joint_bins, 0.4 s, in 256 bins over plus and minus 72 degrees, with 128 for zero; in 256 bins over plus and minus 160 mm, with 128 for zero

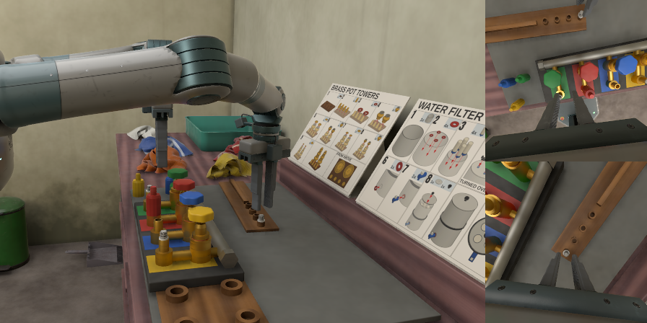R joints 102 13 -113 72 -72 75 123, 710 -59 900, 0 0 -100, 93 36 0, 28. L joints 100 24 -87 119 101 -92 -87, 472 42 995, 1 0 -100, -5 -100 0, 32. Torso joints 649. Base. Camera 344 -1045 1277, 29 92 -25, 96 -29 4

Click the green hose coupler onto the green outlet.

128 128 128 128 128 128 128 56 124 149 126 127 123 127 106 64 129 128 128 128
